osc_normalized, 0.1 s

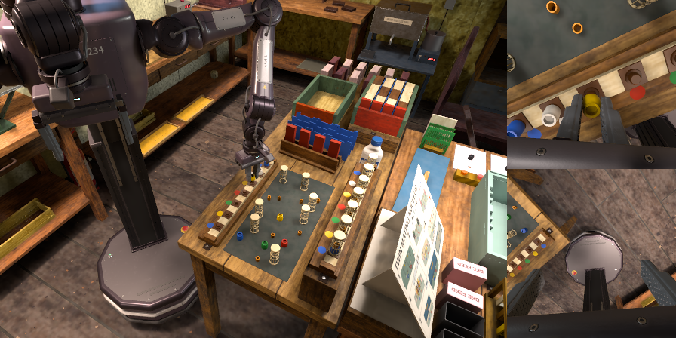R 443 -12 495, 0 0 -100, 0 -100 0, 110. L 237 414 64, 0 0 -100, 10 -99 0, 19. Base. Camera 986 46 864, -66 33 -68, 43 90 2

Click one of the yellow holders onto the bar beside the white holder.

[0.000, 0.000, 0.000, 0.000, 0.000, 0.000, -1.00, 0.003, 0.002, -0.015, 0.000, 0.000, 0.000, 0.82, 0.000, 0.000, 0.000]
